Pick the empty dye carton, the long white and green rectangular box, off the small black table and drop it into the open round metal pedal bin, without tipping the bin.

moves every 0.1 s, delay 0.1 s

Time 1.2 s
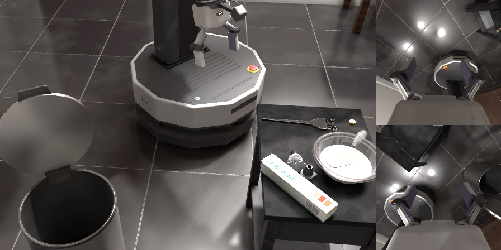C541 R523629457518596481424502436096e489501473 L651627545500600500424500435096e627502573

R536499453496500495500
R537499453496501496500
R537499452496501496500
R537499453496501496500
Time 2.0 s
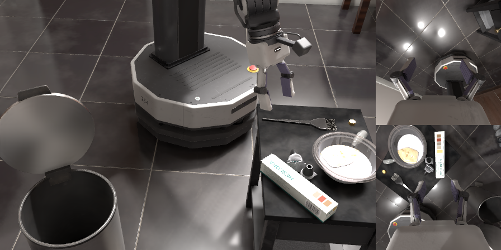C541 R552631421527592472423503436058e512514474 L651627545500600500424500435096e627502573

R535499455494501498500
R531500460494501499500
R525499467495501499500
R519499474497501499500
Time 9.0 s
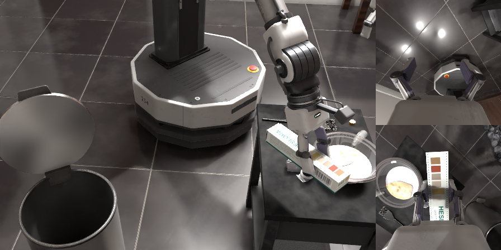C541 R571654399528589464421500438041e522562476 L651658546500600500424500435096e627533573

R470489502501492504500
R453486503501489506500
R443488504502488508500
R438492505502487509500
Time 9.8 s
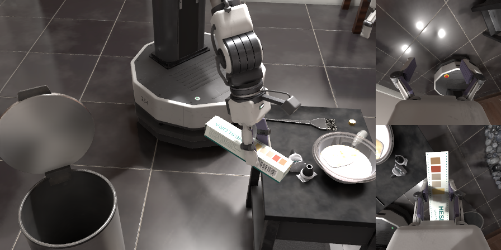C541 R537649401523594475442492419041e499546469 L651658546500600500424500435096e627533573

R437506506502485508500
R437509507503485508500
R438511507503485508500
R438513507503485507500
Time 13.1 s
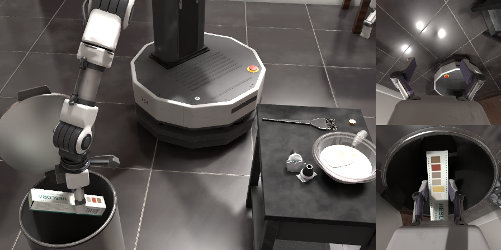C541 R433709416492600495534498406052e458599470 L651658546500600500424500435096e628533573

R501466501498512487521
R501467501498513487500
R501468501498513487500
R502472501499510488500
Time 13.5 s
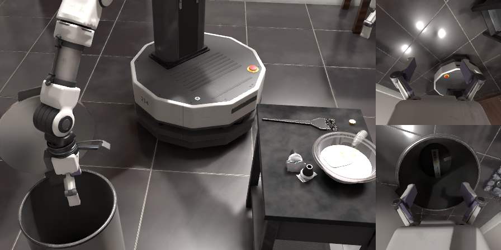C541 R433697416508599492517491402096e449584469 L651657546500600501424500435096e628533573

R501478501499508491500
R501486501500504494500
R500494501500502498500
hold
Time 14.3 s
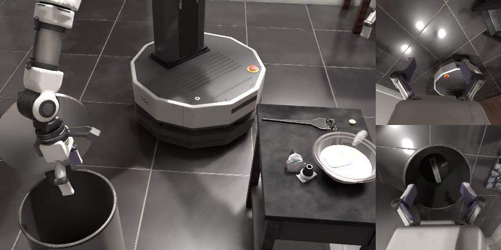C541 R433689416519598489504488401096e441576471 L651657546500600500424500435096e628533573

hold
hold
hold
hold
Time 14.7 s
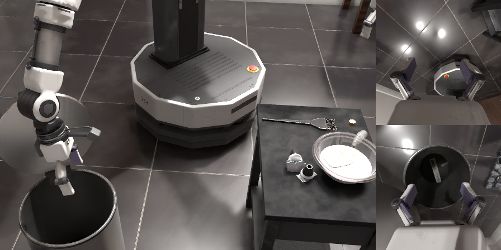C541 R433689416519598489504488401096e441576471 L651657546500600500424500435096e628533573

done
